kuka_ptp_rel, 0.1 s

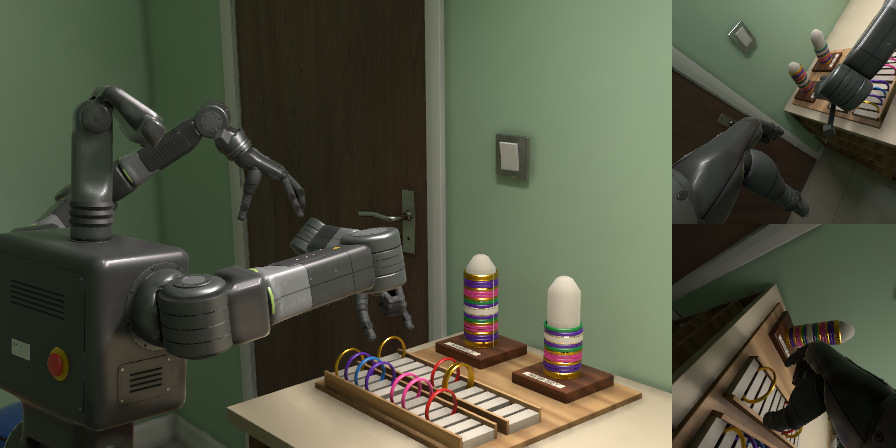R joints 100 12 -99 77 -129 102 -115, 597 -122 95, -12 -53 -84, 97 -22 0, 52, tips 15 1 125, 15 92 126, 6 43 74, -10 40 66, -21 39 60. L joints 105 39 -66 84 92 -83 4, 565 156 294, 0 -1 -100, -73 68 0, 96, tips 15 12 123, 21 -106 124, 4 -106 125, -13 -107 122, -28 -104 102. Torso joints 215. Base. Camera -743 -1186 691, 73 65 -22, 66 -75 -3

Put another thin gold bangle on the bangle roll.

R: PTP_REL {A1 -0.54, A2 -0.05, A3 -0.32, A4 -0.06, A5 -0.33, A6 -0.36, A7 0.40}
R: GRIP(51.9)
